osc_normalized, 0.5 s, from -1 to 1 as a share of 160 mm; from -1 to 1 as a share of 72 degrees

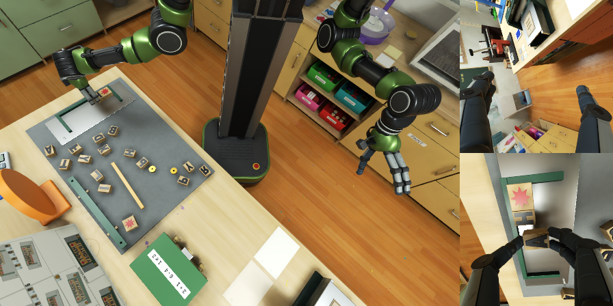R 82 -690 71, 0 0 -100, 72 70 0, 35, tips 0 -26 145, 12 25 147, -12 26 146. L 495 294 302, 77 14 -62, -61 -9 -78, 126, tips 0 75 145, 12 -74 147, -12 -74 147. Base. Camera 679 -203 869, -41 10 -91, 2 99 10

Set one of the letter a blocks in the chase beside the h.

[0.007, 0.001, -0.077, 0.006, 0.001, -0.014, 0.68, 0.000, 0.000, 0.000, 0.000, 0.000, 0.000, 0.000, 0.000, 0.000, 0.000, 0.000, 0.000, 0.000, 0.000, 0.000, -1.00, 0.000, 0.000, 0.000, 0.000, 0.000, 0.000, 0.000, 0.000, 0.000, 0.000, 0.000, 0.000]
